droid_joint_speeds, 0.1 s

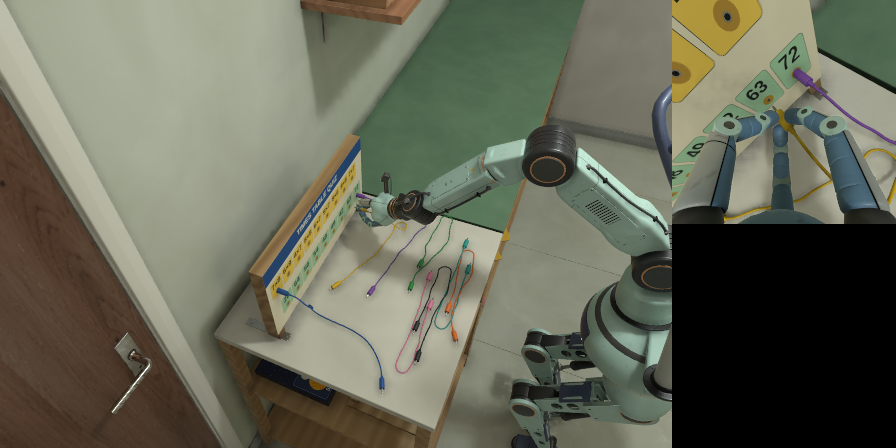R joints -6 36 91 -109 23 -85, 707 -9 93, 75 -27 -60, -66 -31 -69, 10, tips 0 -16 146, 13 2 146, -10 1 144. Torso joints 193. Base. Camera 259 963 1198, 33 -59 -73, -90 -43 -6

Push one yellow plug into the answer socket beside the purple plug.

[0.00, 0.00, 0.00, 0.00, 0.00, 0.00, 1.00, 0.000, 0.000, 0.000, 0.000, 0.000, 0.000, 0.000, 0.000, 0.000, 0.000, 0.000, 0.000, 0.00]
